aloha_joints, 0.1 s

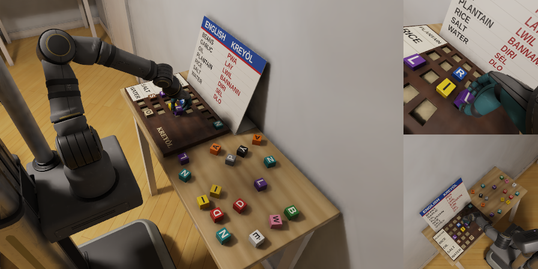R joints -91 37 -78 122 -109 -37 153, 433 186 51, -19 20 -96, 98 4 -19, 25, tips 13 21 104, 18 59 105, 3 59 105. Torso joints 468. Base. Camera 102 -632 755, 34 64 -69, 88 -47 0
[-1.591, 0.652, -1.366, 2.135, -1.908, -0.647, 2.666, 0.32, 0.013, 0.021, 0.104, 0.018, 0.059, 0.105, 0.003, 0.059, 0.105, 0.468, 0.000, 0.000, 0.000]

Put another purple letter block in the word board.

[-1.572, 0.653, -1.348, 2.136, -1.894, -0.641, 2.648, 0.14, 0.014, 0.032, 0.102, 0.018, 0.051, 0.103, 0.003, 0.054, 0.104, 0.468, 0.000, 0.000, -0.001]
